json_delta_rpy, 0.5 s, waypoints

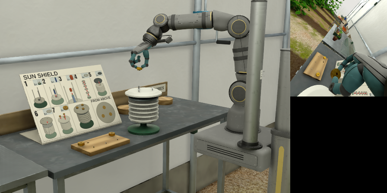R 388 281 1128, 2 7 -100, 28 96 7, 11, tips 14 22 91, 15 54 92, 5 38 53. Base. Camera -686 1350 1355, 68 -70 -22, -72 -70 0

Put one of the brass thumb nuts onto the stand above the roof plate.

{"arm": {"position": {"x": 57.3, "y": -59.0, "z": -11.1}, "rotation": {"roll": -1.8, "pitch": 0.6, "yaw": 21.5}, "grip": 0.00, "thumb": {"thumb_x": 0.7, "thumb_y": 6.4, "thumb_z": -2.9}, "index": {"index_x": 1.0, "index_y": -7.0, "index_z": -2.8}, "middle": {"middle_x": 0.0, "middle_y": 0.0, "middle_z": -0.1}}, "base": {"forward": 0.1, "left": -0.1, "turn_left": 0.0}}
